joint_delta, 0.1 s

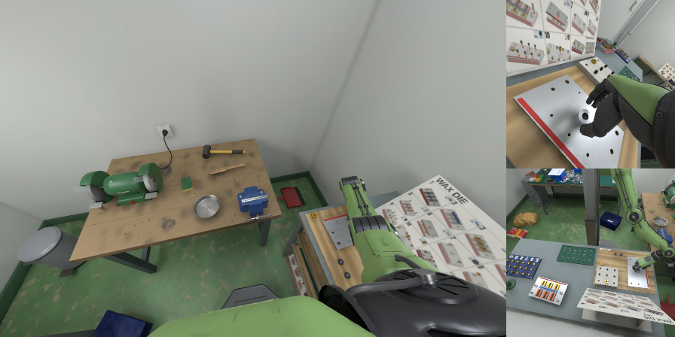R joints 27 31 37 -98 135, 353 -527 60, -5 -2 -100, -92 -38 5, 44, tips 15 17 124, 24 76 125, 6 76 125, -10 40 66. Torso joints 924. Base. Camera 126 -12 825, 63 -10 -77, -15 -99 0

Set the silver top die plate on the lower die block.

R506498478519506499t500500500i500500500m500500500r500500500 B500500500
